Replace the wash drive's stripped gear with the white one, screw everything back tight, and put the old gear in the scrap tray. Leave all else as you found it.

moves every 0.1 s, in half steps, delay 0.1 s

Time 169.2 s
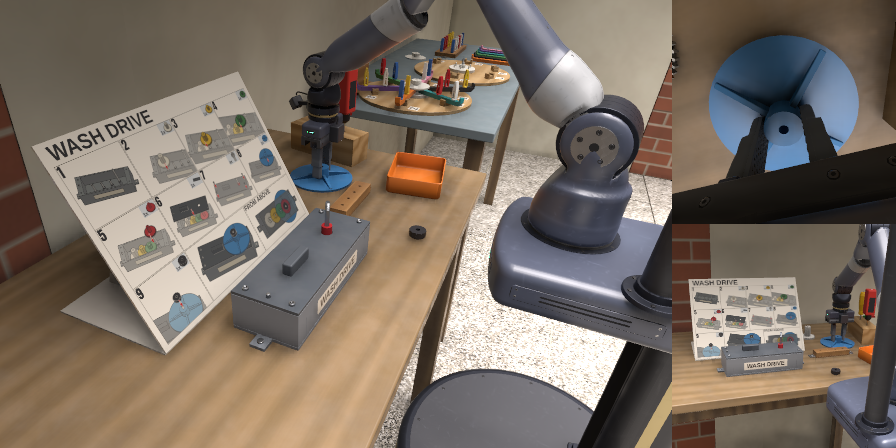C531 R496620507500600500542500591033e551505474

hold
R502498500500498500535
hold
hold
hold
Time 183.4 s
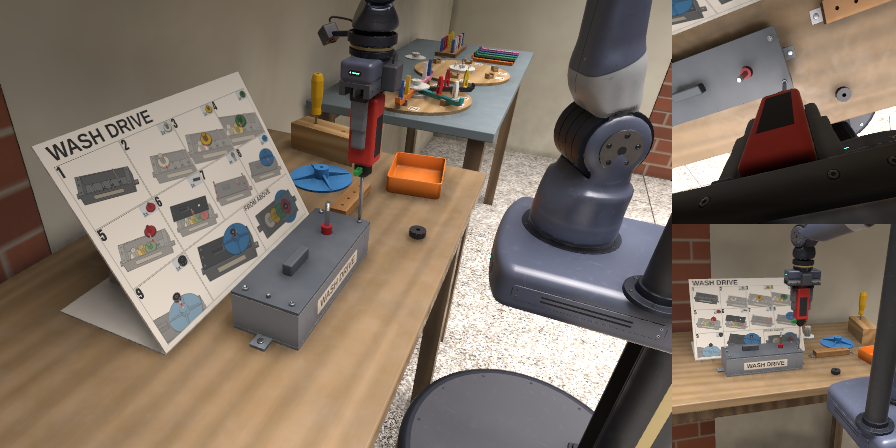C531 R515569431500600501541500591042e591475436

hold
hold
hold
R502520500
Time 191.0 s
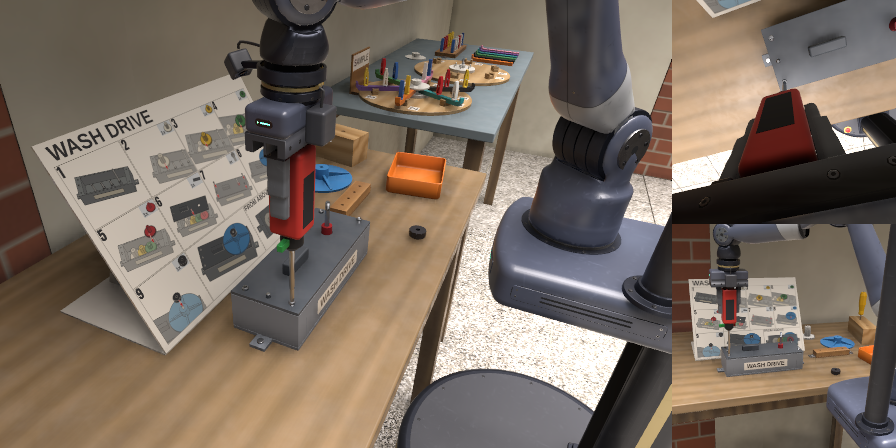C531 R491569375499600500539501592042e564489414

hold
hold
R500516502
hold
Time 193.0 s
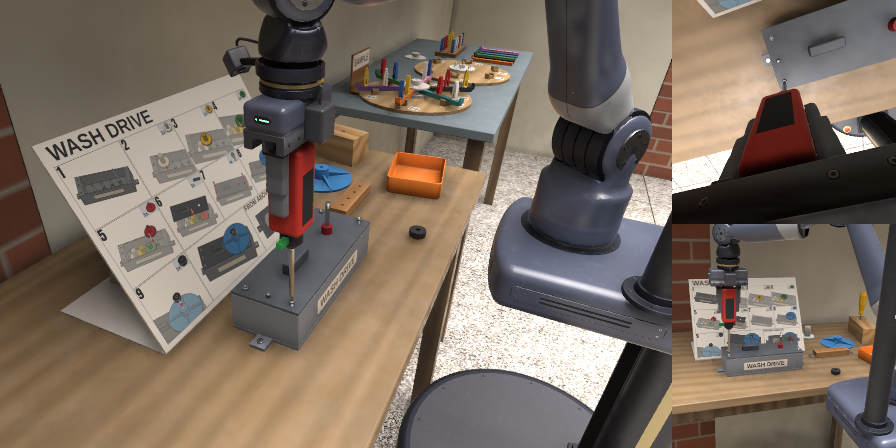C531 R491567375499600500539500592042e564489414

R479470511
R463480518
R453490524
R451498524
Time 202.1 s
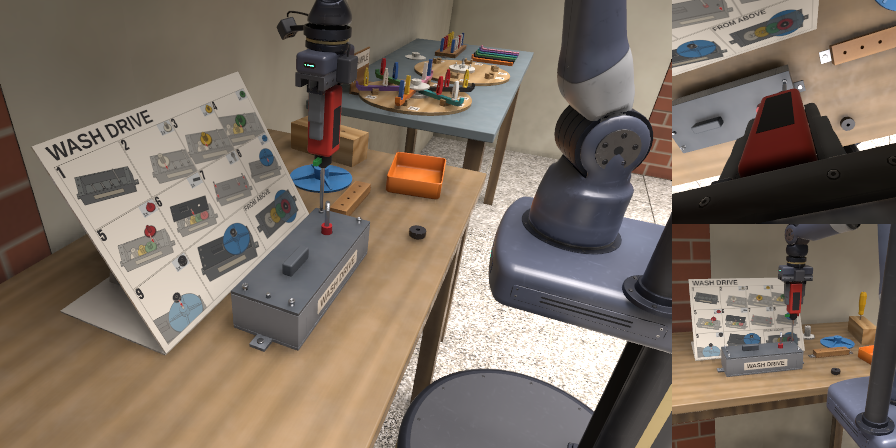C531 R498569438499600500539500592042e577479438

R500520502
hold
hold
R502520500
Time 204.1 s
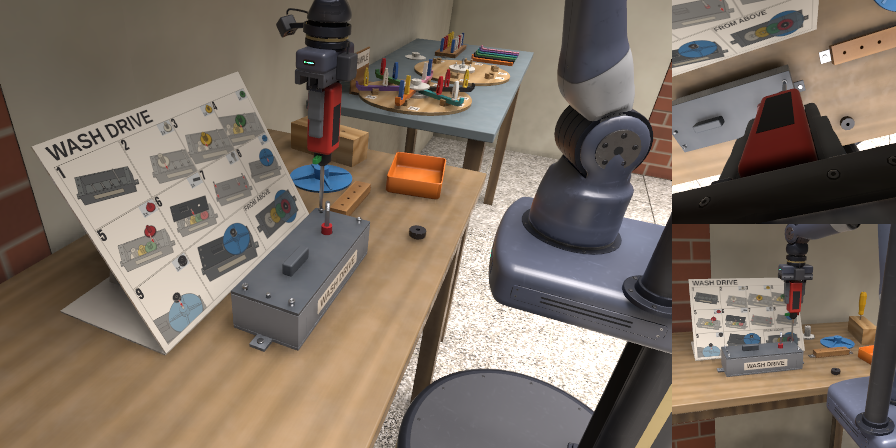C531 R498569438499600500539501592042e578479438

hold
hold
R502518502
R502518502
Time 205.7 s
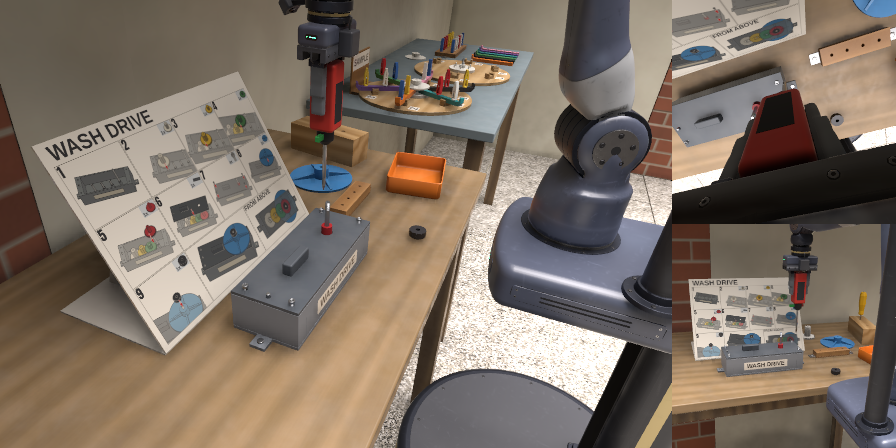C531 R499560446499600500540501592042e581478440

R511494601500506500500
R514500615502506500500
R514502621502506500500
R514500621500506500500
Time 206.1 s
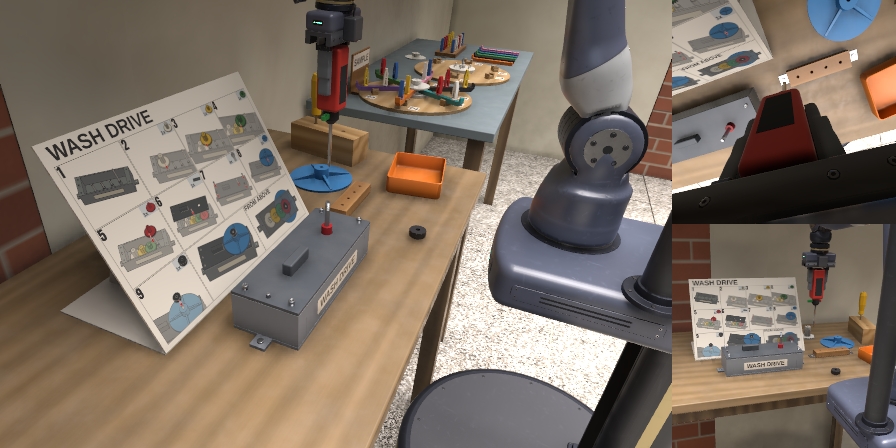C531 R501559470499600500544501590042e580479446

R514502623500506500500
R512502623502508500500
R512502623502508500500
R514500621502506500500
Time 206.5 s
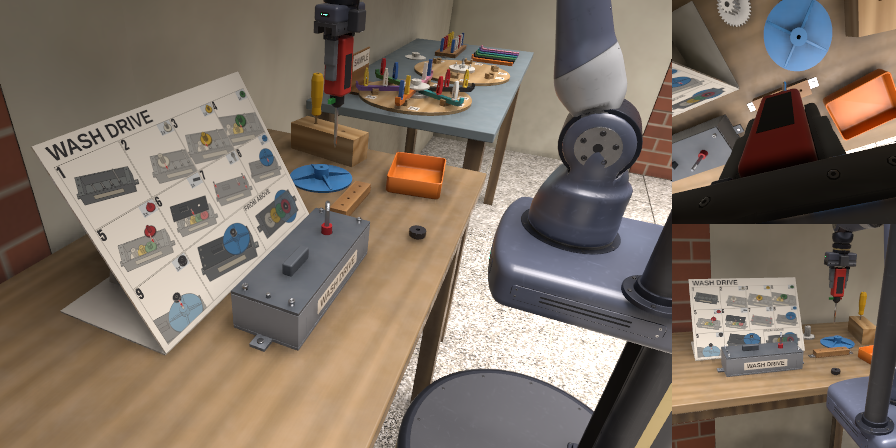C531 R504560497499600500549501587042e576482457

R514500621502506500500
R514502621502506500500
R512502611500506500500
R511500599500506500500
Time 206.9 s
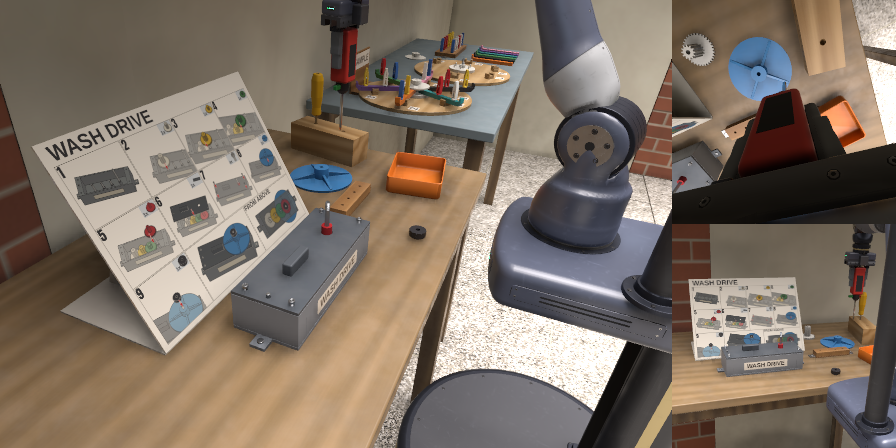C531 R506561523499600500553501585042e571489470

R508500583
R507500566502504500500
R506498546
R506498532
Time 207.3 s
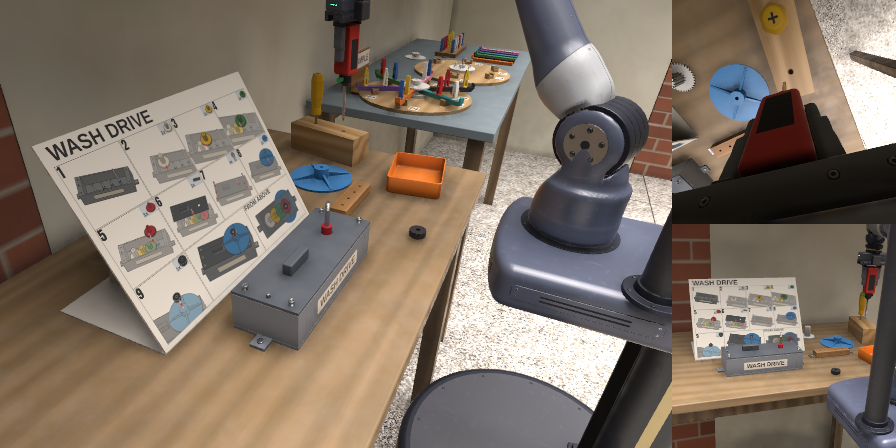C531 R507561539500600500555500583042e568495479

R503498514
hold
R502496498
hold
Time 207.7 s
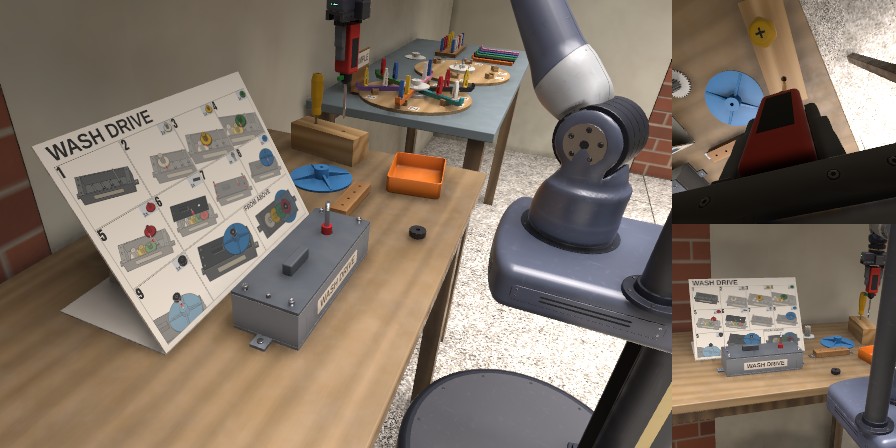C531 R508561541500600500555500583042e567496480

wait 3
R502498496
hold
R502496496
hold
hold
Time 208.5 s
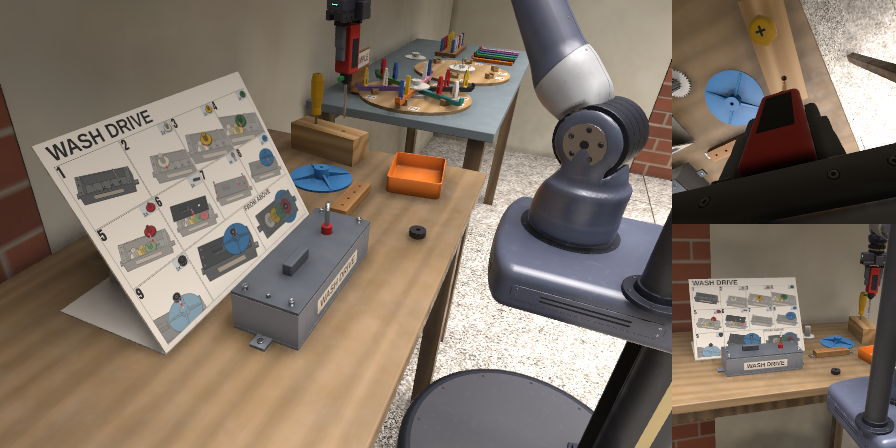C531 R508562540500600500555500583042e567496480

R502516498
R502534498
R502538498
R502534498
R504538498
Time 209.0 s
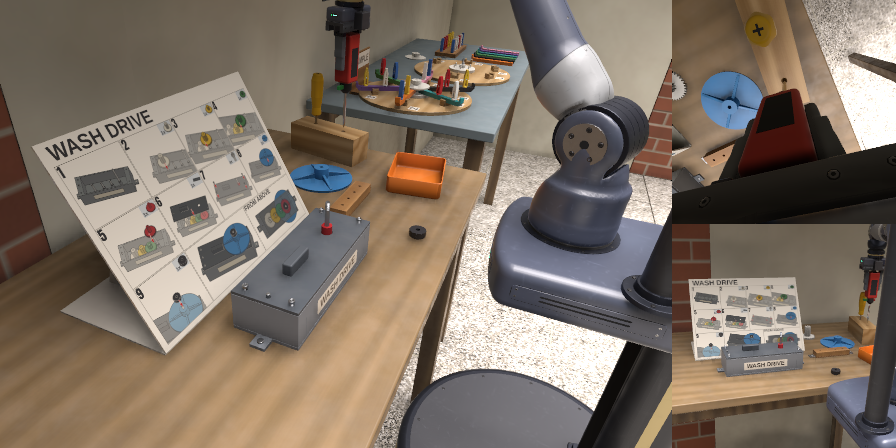C531 R508569540500600500555500583042e567497481

R502544498
R502548498
R502550498
R502542498
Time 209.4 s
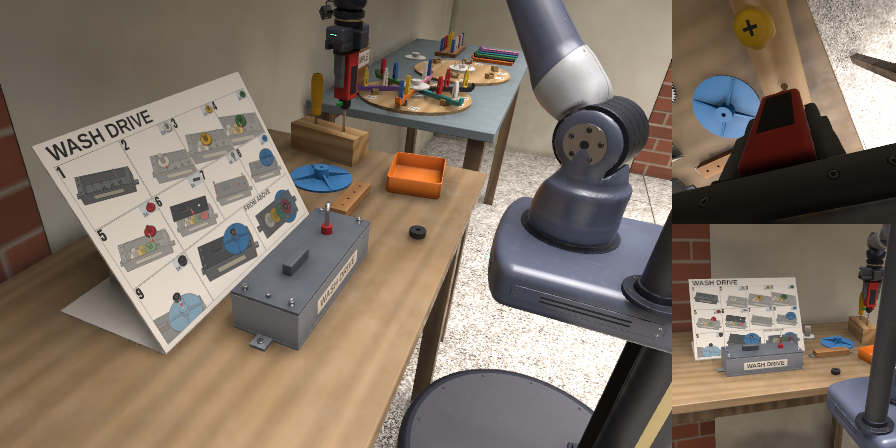C531 R508580540500600500555500583042e565499482

R502528498
R502512498
hold
hold
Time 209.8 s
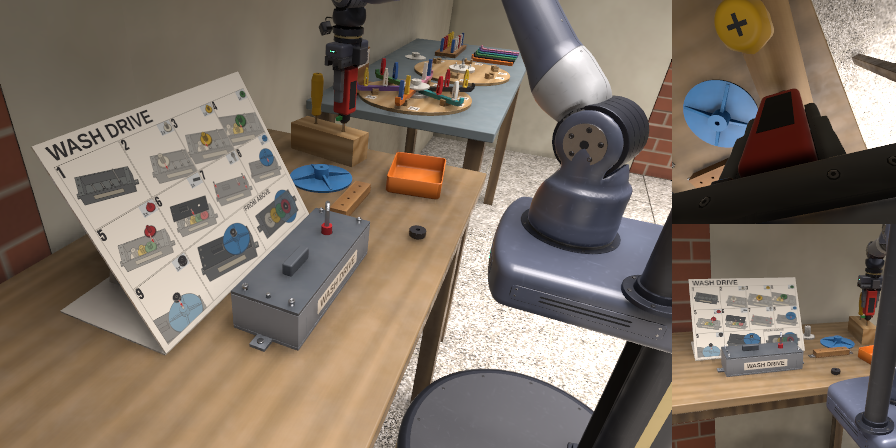C531 R508585540500600500555500583042e565499483

R502500498500500500510
R502500498500500500509
hold
hold
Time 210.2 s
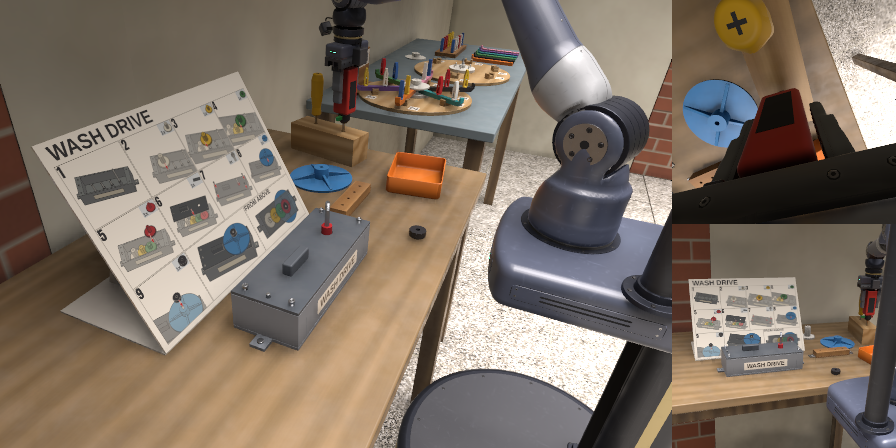C531 R508585540500600500555500583051e565499483

R502488500
R502468500
R502444500
R502426498
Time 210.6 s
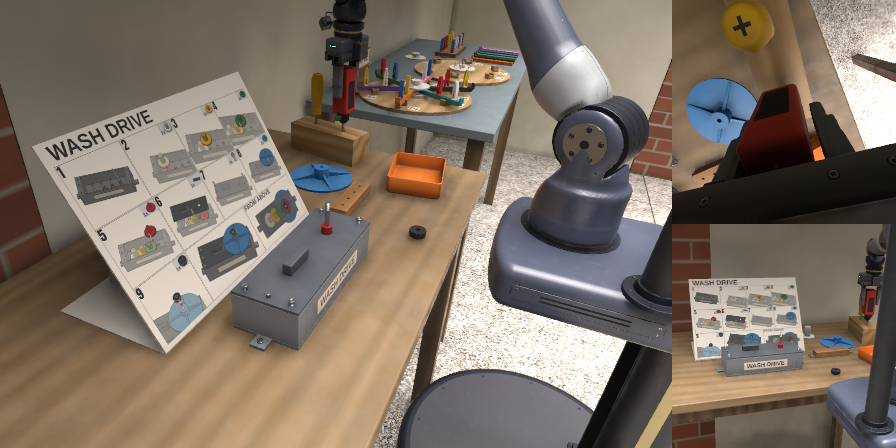C531 R508579540500600500555500583051e566498482

R502420498
R500426496
R499440486
R495458472
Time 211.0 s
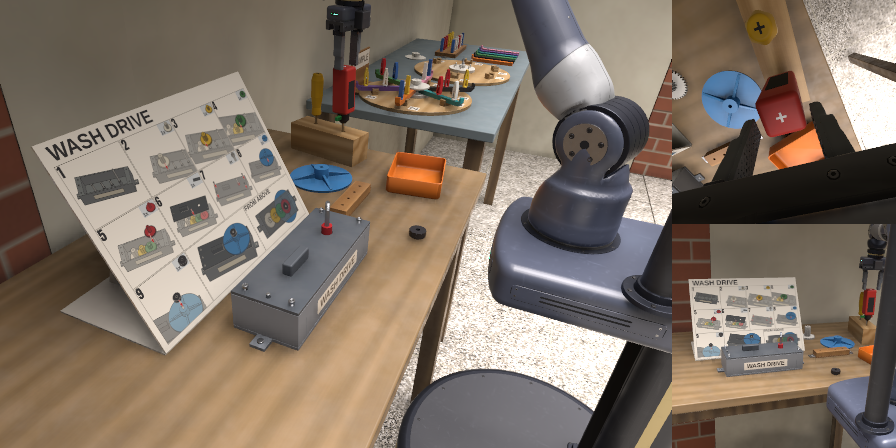C531 R508563539499600500555500583051e568495479

R492474452500498500500
R487492431
R482508413500498500500
R479518397500496500500
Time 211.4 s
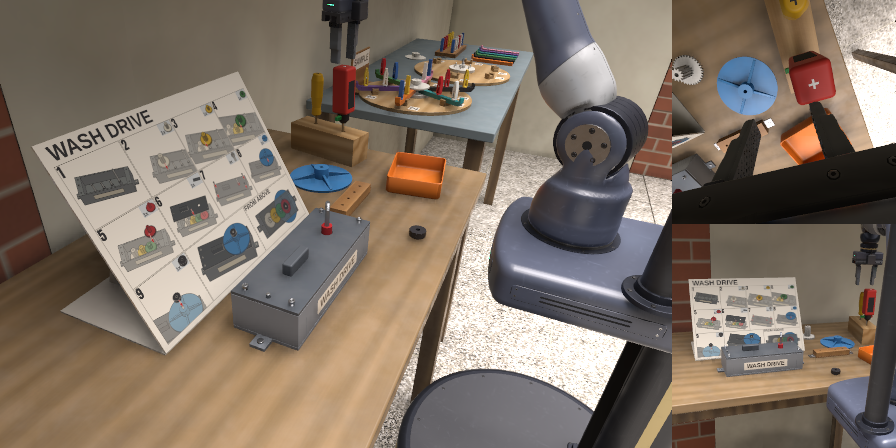C531 R505561524500600500554500584051e569490471

R478524387500496500500
R476526379500496500500
R476526377498496500500
R476526379498496502500
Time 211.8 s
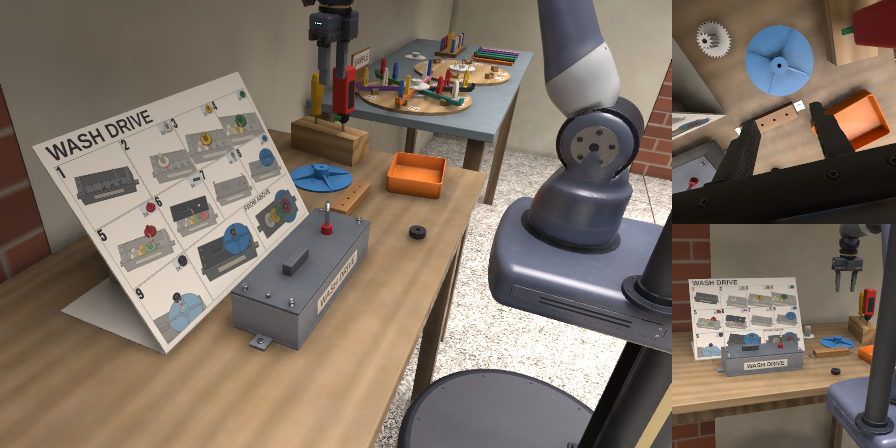C531 R499567498500600501551499586051e570485459

R476526381498496502500
R478526381500496500500
R476526379500496500500
R476526379498496500500
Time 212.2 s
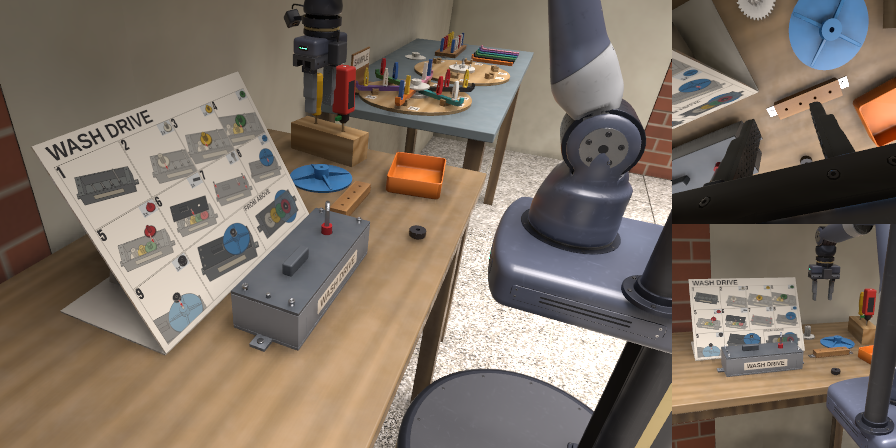C531 R494573472500600501549499587051e569484449

R476528379498496500500
R476528381498494500500
R476526381
R474526381500496502500
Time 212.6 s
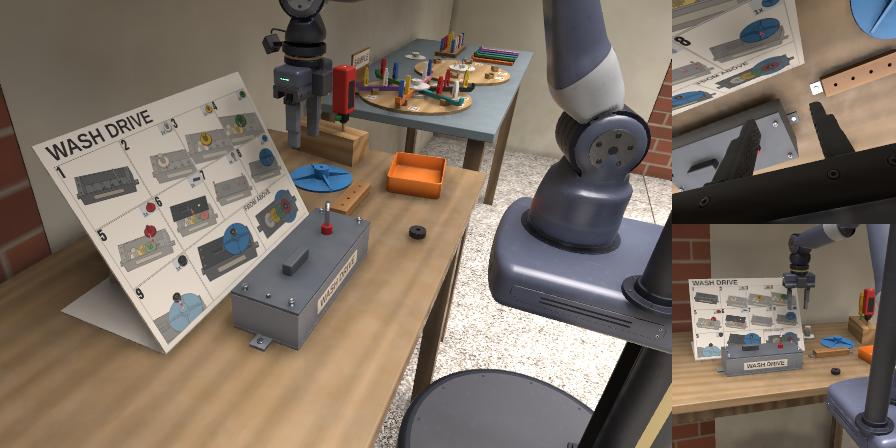C531 R488580445500600500546500589051e565485440

R476526381500496502500
R476526381498496500500
R474526383498496500500
R476526381498496500500
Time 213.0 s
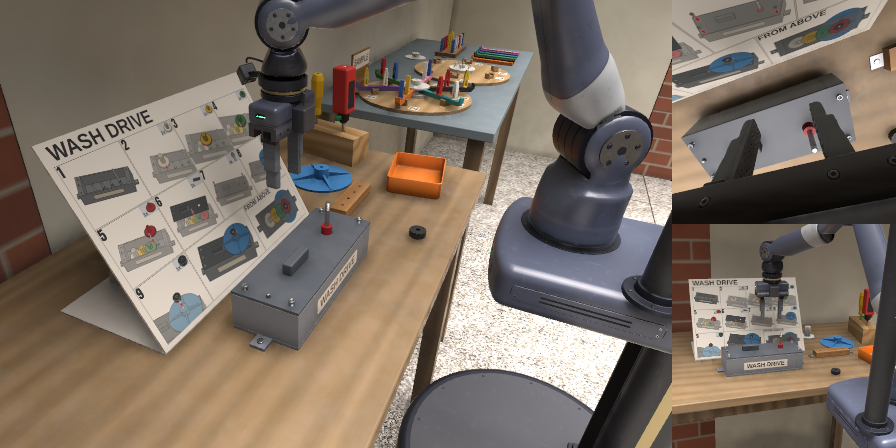C531 R482586418500600501543499590051e558490430

R476526381498496502500
R476528383498496502500
R479530395498496500500
R483534411500496500500
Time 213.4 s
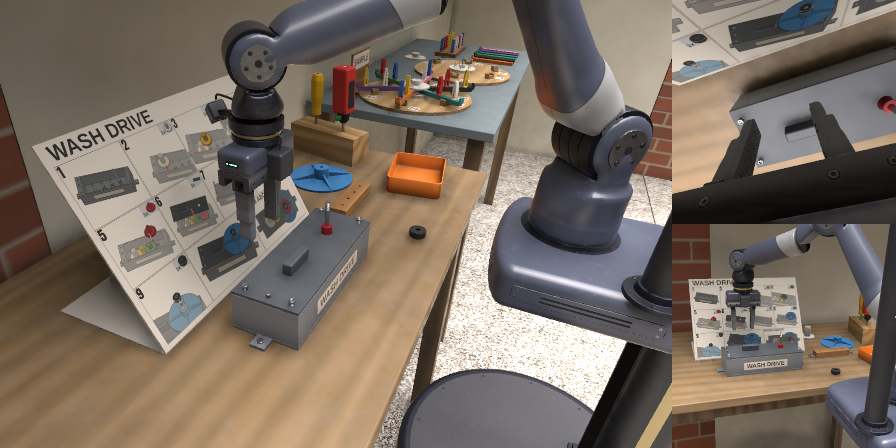C531 R477592393500600500540500591051e550498418

R487542433
R492548460498498502500
R495544482
R500534494
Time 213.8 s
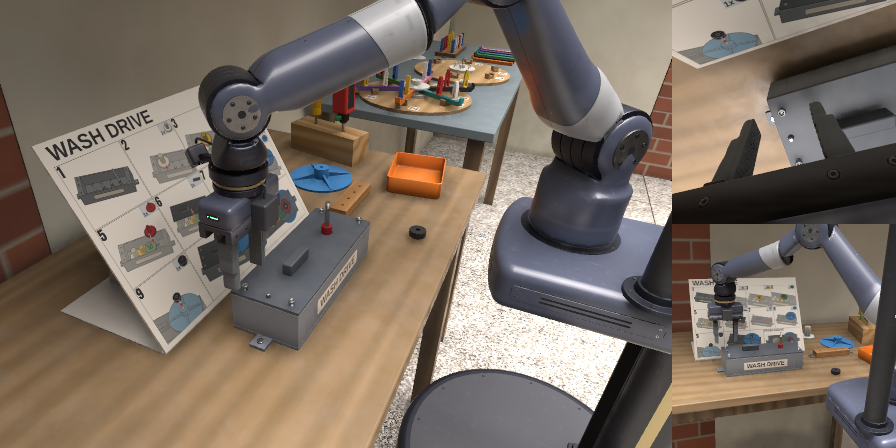C531 R475602382500600500539500592051e545505411

R502520500
R502506502
R502500502
hold
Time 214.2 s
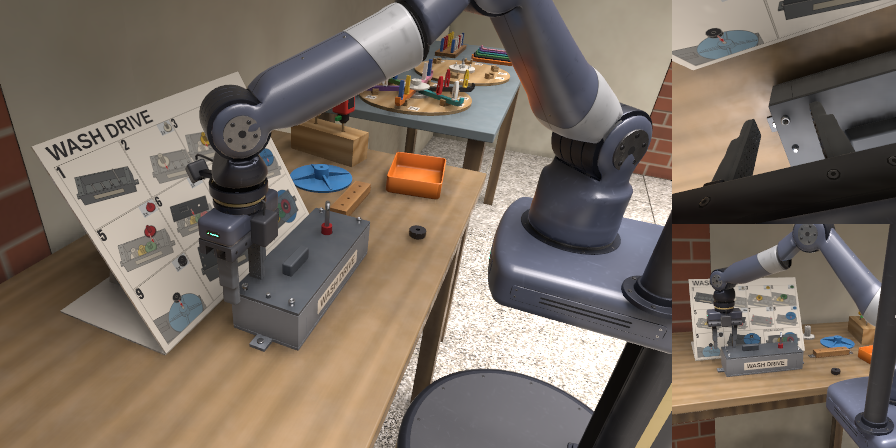C531 R475605382500600500539500592051e544506411

hold
hold
hold
R500498504
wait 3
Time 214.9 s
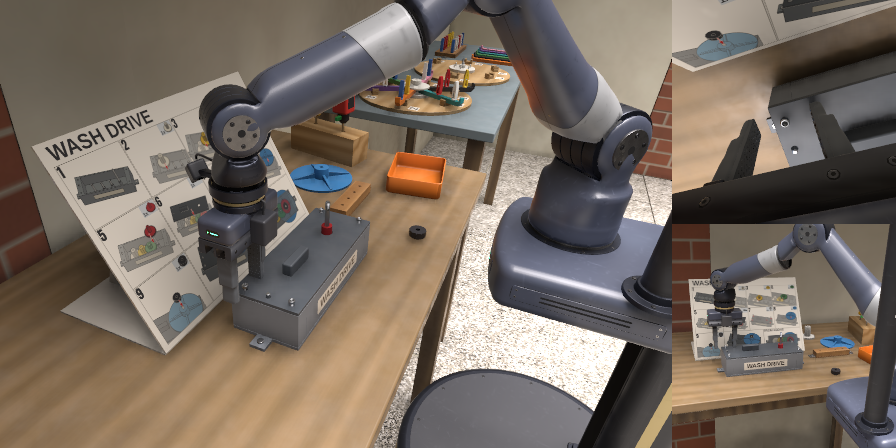C531 R475605382500600500539500592051e544506411

R502498502500500500460
R502498502500500500460
R502498500500500500460
R502498500500500500460
hold
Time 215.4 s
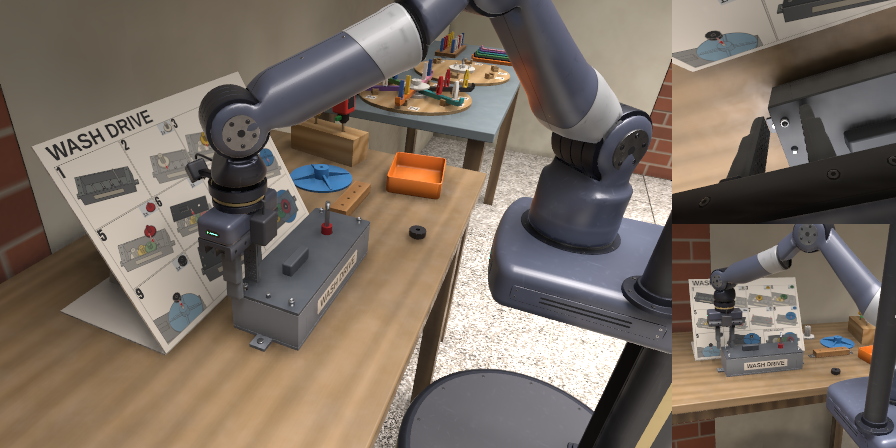C531 R475605382500600500539500592023e544506411

hold
hold
hold
hold
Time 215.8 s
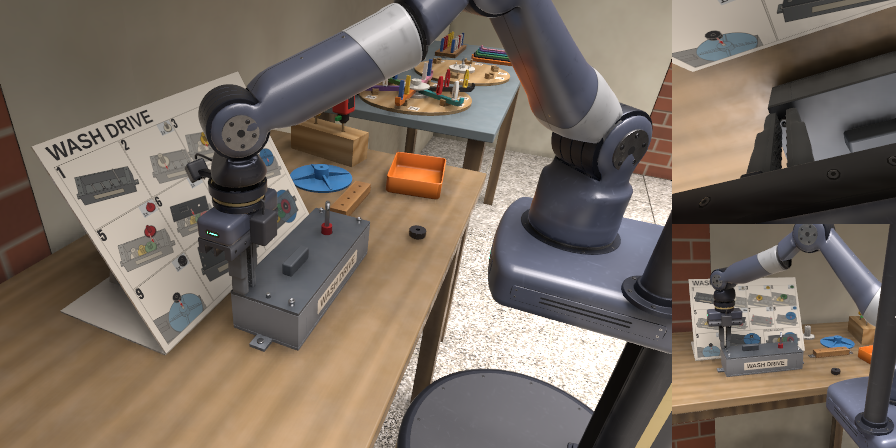C531 R475605382500600500539500592008e544506411

hold
R502496502
R502492502
R502482500
R502468500
R504454504
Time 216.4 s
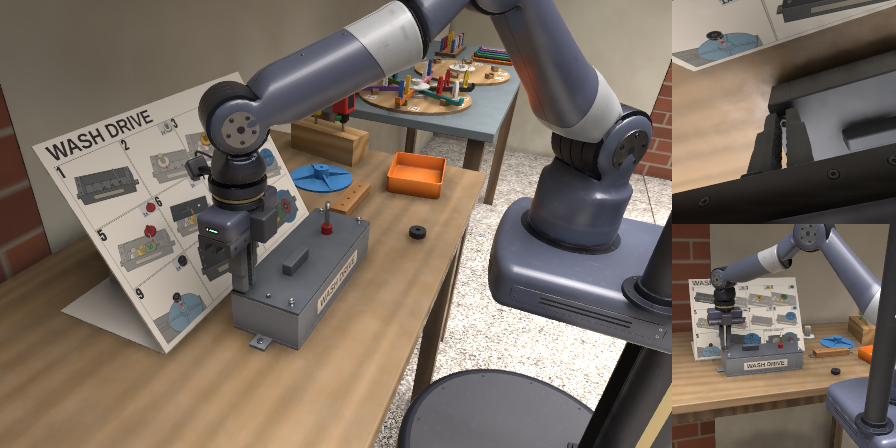C531 R475603382500600500539500592008e545505412

R507444512
R513446529
R520458547
R529474568
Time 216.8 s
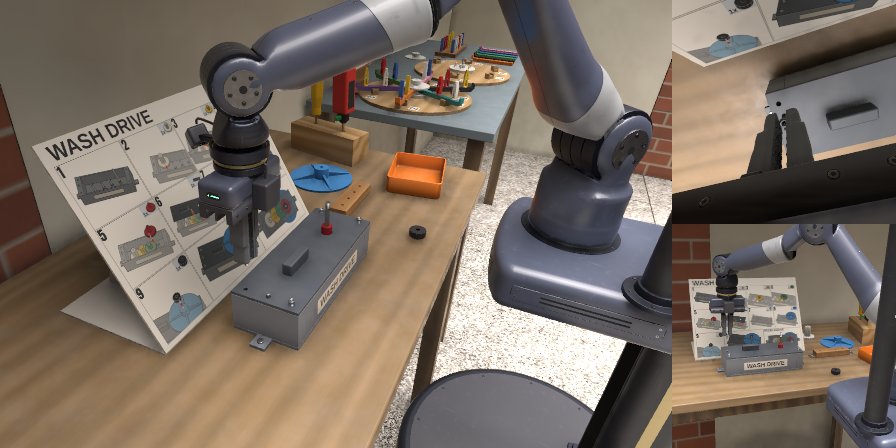C531 R476592387500600500539500592008e550498416

R538492586
R543506602
R546518613
R548524619
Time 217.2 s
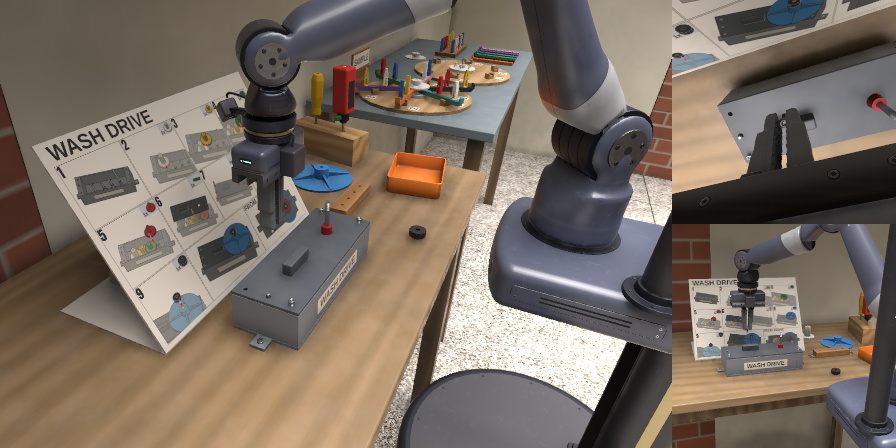C531 R483591403500600500539500592008e556492423

R548524617
R548524617
R548524619
R548524619
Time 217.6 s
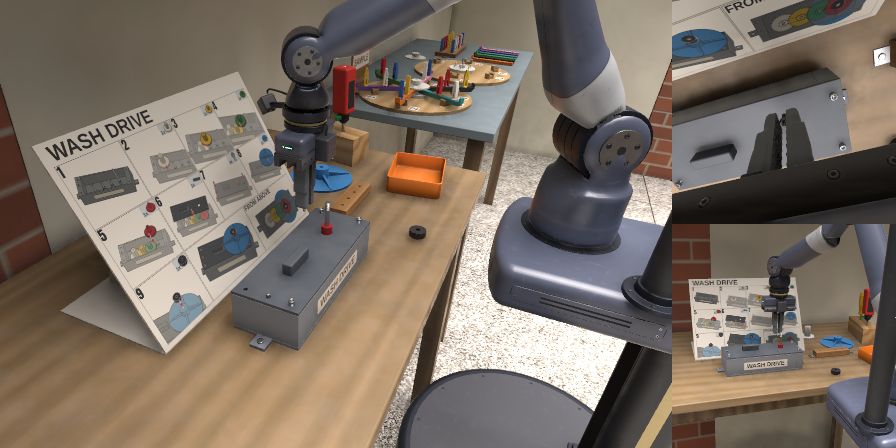C531 R494597432500600499539501592008e562487437

R550524619
R548524617
R548524619
R546524615
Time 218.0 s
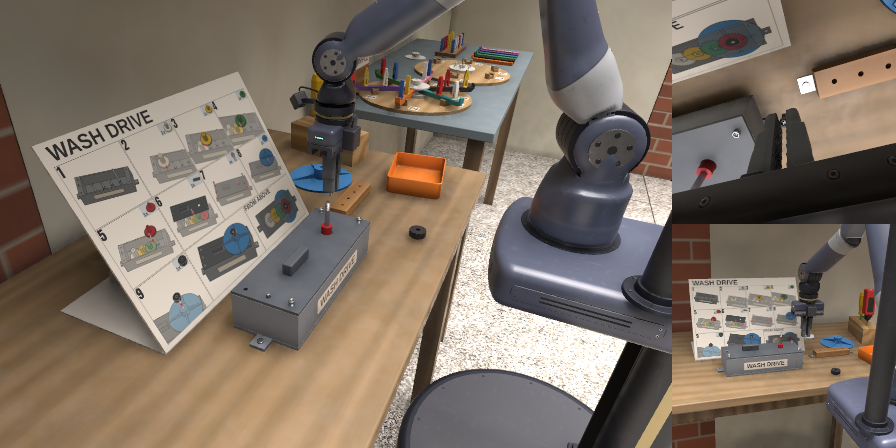C531 R505603458499600499539501592008e565486448

R544524610
R539520596
R532516580
R525512561
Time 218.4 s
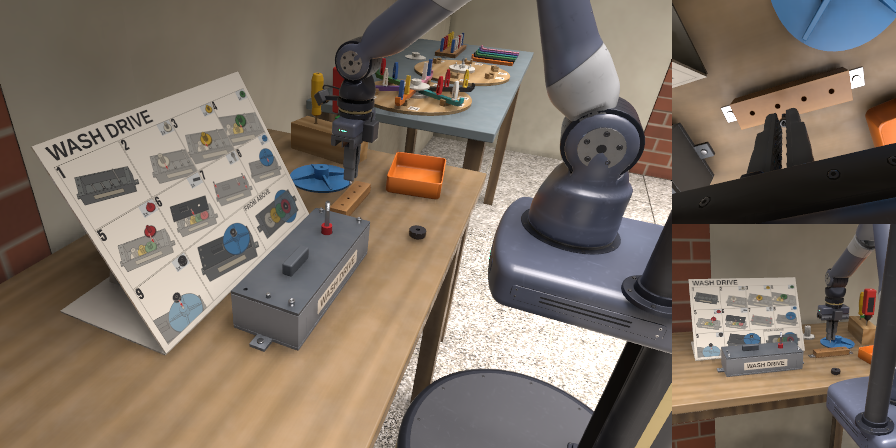C531 R514608481499600499539501592008e566487458

R518508545
R511506527
hold
hold
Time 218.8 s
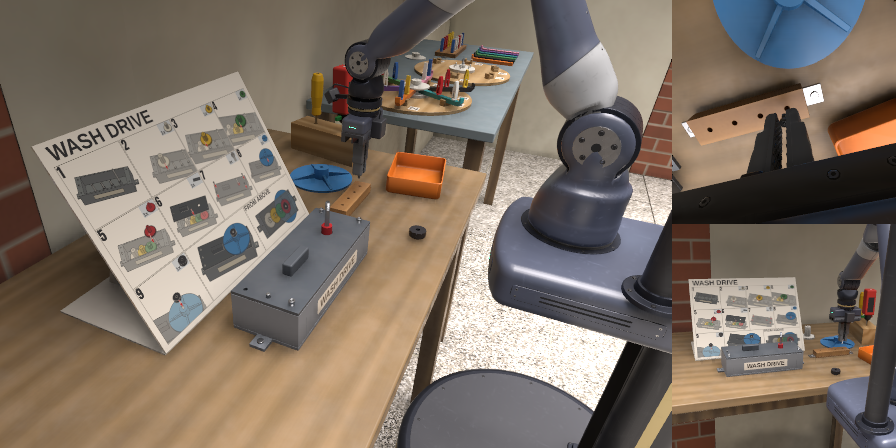C531 R517610489500600500539500592008e566488462

hold
hold
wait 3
R504510498
R506518498
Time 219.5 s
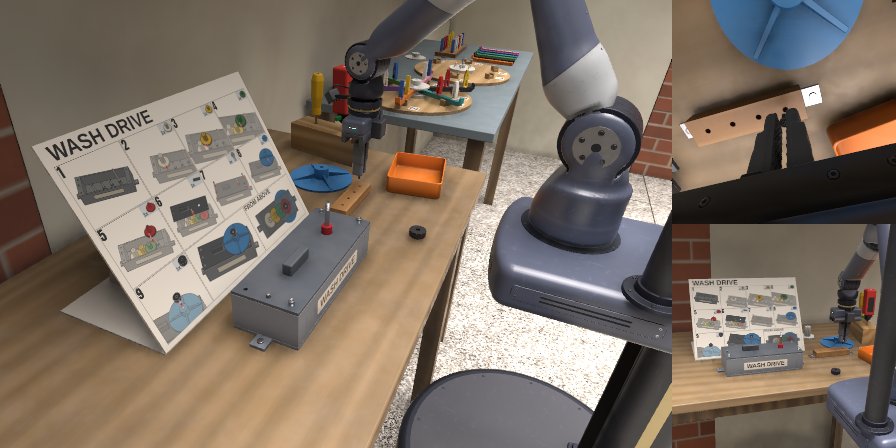C531 R517610489500600500539500592008e566488462

R504518498
R502512500
R502510500
R502510500
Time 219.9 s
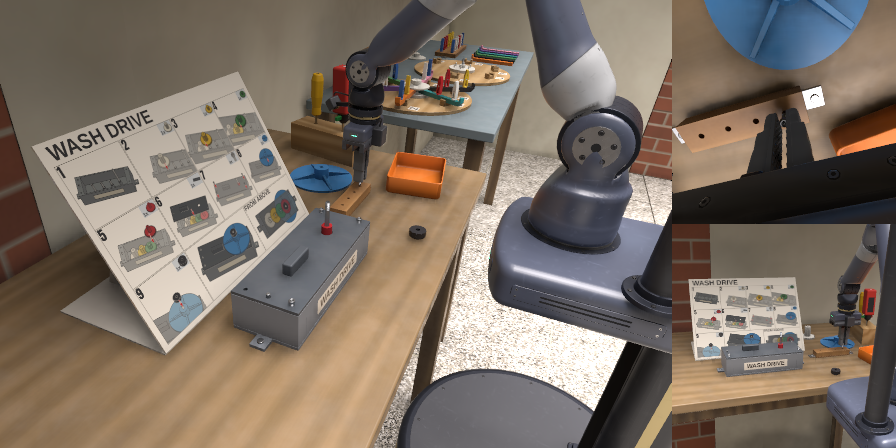C531 R517614489500600500539500592008e564490463

R502514500
R502514500
R502508500
hold
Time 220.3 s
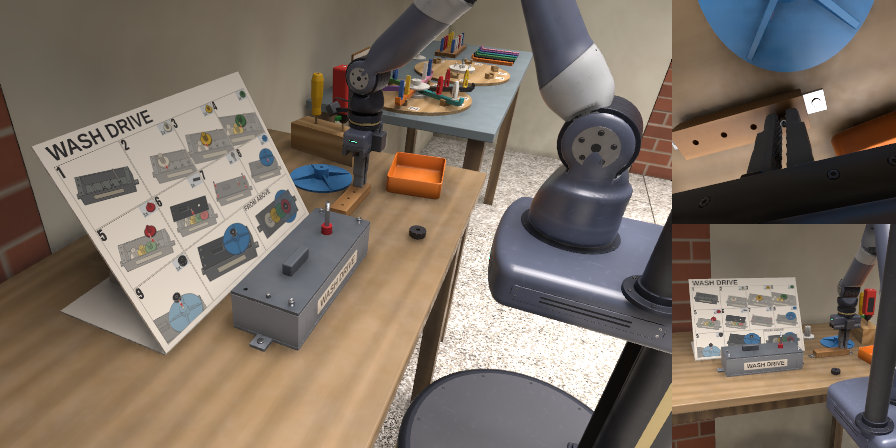C531 R517617489500600500539500592008e563491464

hold
R500500500500500500514
hold
hold
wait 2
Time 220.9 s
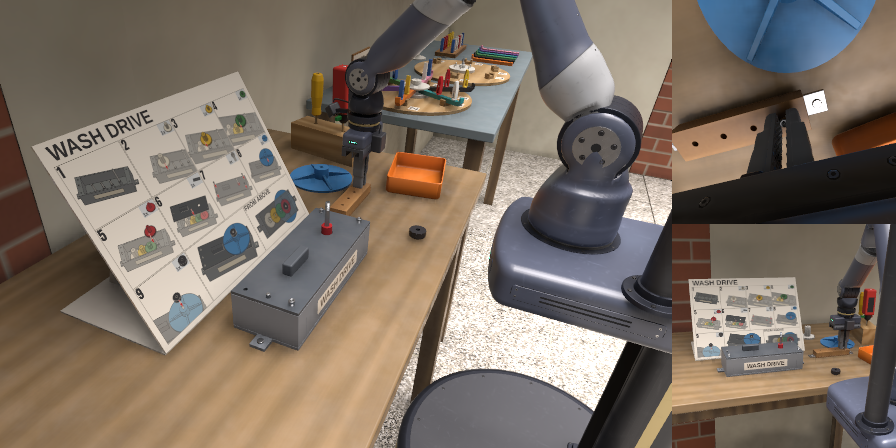C531 R517617489500600500539500592008e563491464

hold
hold
hold
R502496500
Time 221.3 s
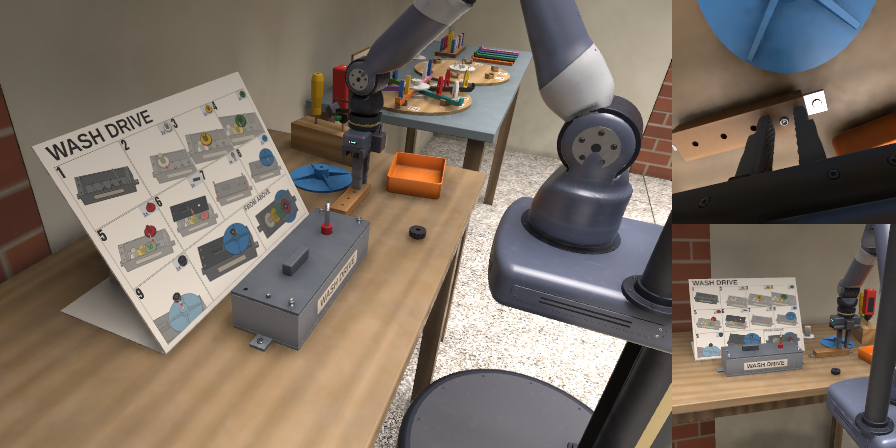C531 R517617489500600500539500592022e563491464

R502478498
R498458492
R493448476
R486450457
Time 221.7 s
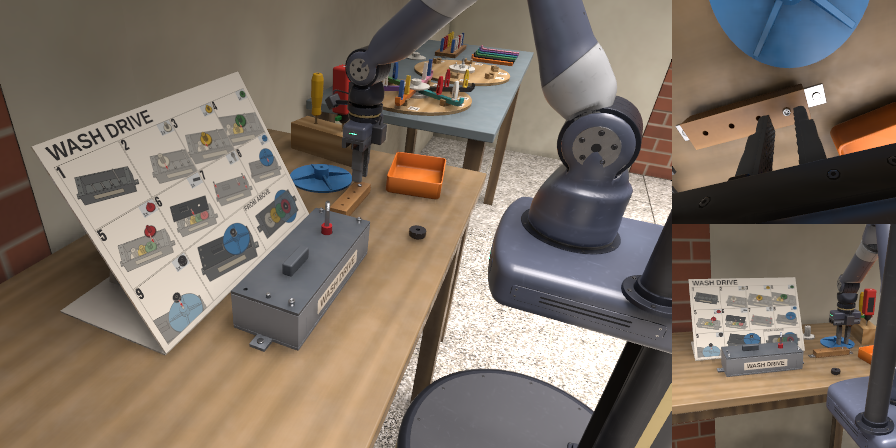C531 R517609486500600500539500592022e567487460

R476456431
R465462408
R459468394
R458472388
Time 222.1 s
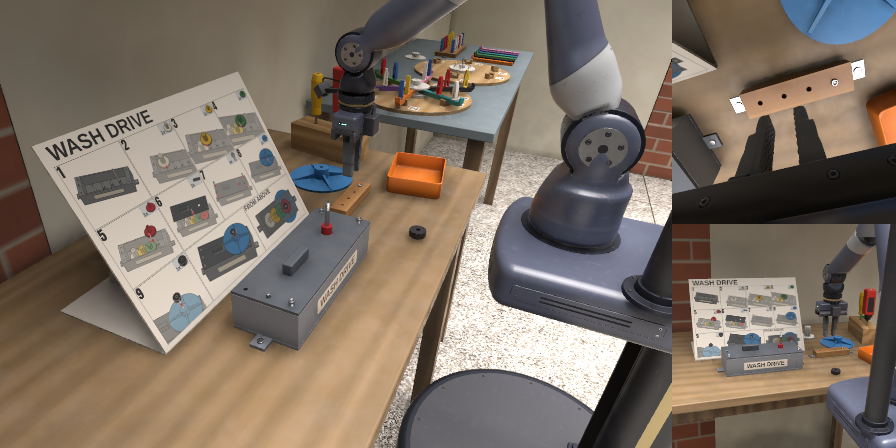C531 R510601468500600501539500592022e569484450

R458474388
R463478398
R470490414
R476504431
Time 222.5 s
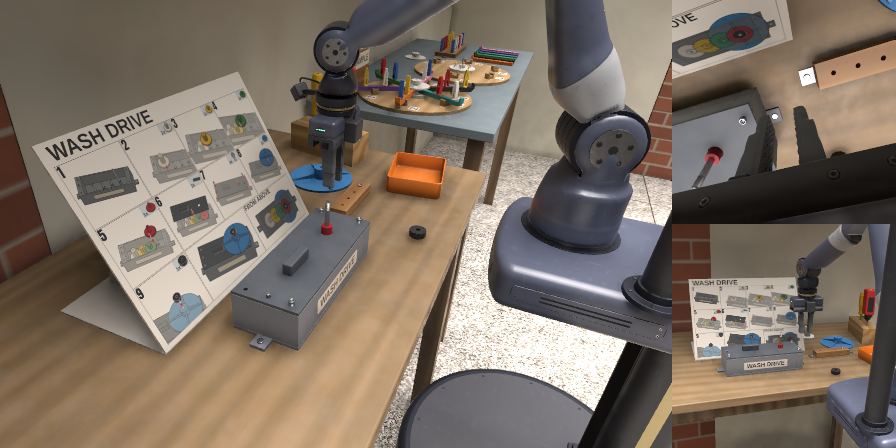C531 R501597445500600501539499592022e567484441

R482522453
R489534471
R497536488
R500528496
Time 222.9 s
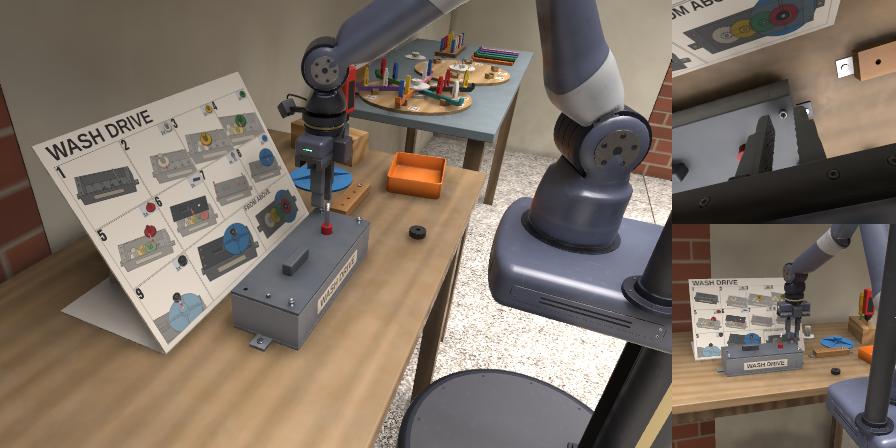C531 R498603438500600500539500592022e561487438

R502514500
hold
hold
hold
hold
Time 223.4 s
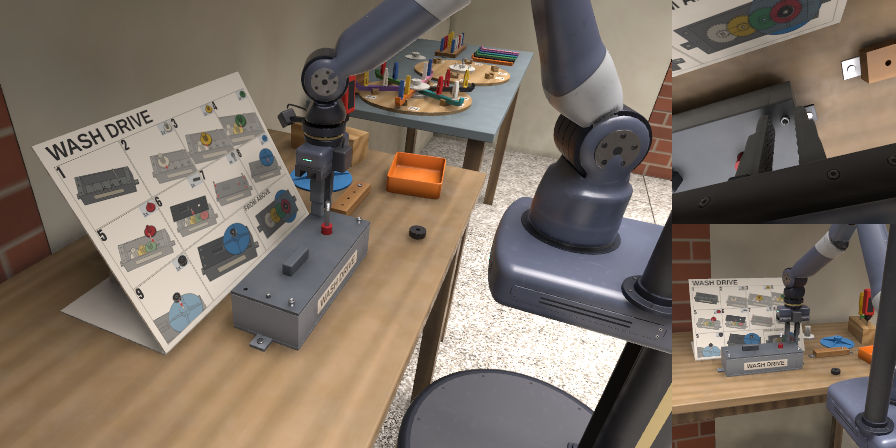C531 R498605438500600500539500592022e560488438

hold
R500500502
hold
R502498502
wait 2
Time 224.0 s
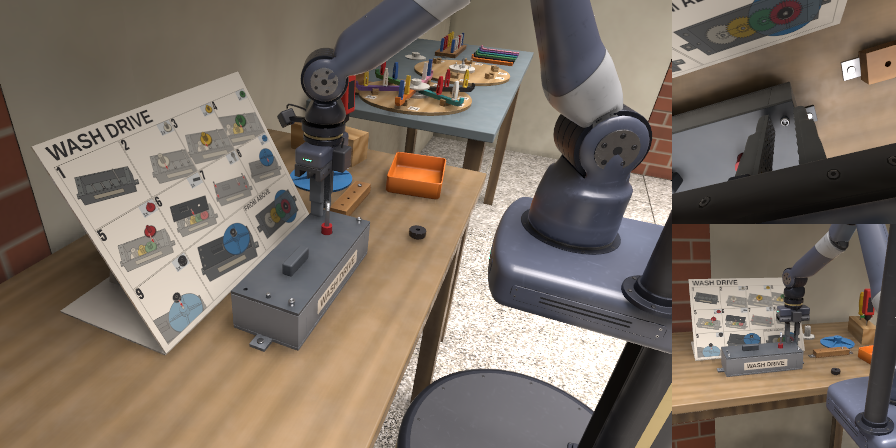C531 R498605438500600500539500592022e560488438

R502500500500500500478
hold
hold
hold
hold
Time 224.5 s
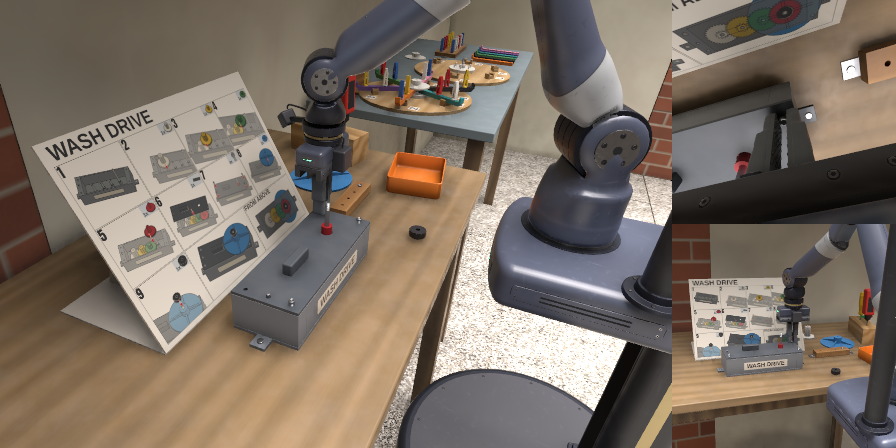C531 R498605438500600500539500592008e560488438

hold
hold
R500494502
R500488502
R502474502
